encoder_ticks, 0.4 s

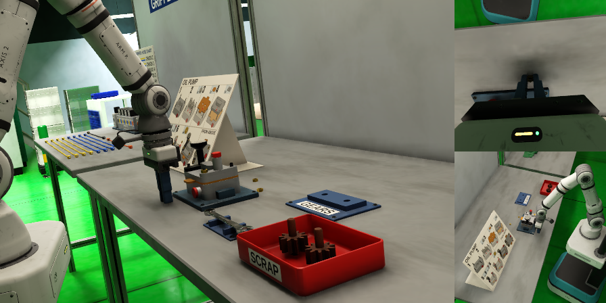R joints -32 20 129 0 31 17, 395 214 15, 0 0 -100, -26 96 0, 12. Torso joints 442. Camera 355 -971 301, 16 97 -17, 97 -18 -13
1679,2276,3511,2052,2405,2240,12,442

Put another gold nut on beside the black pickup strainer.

1688,2219,3450,2051,2522,2232,0,442
